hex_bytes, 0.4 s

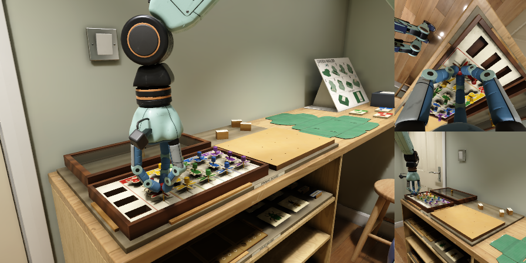R -72 224 458, 2 100 1, -79 1 62, 5, tips 0 -12 145, 8 5 146, -9 5 146. Base. Camera 291, -1 27 96, 100 3 0

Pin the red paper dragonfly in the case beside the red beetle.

8017F9845800800800FFF8007D281D83281682A7CA815827800800800
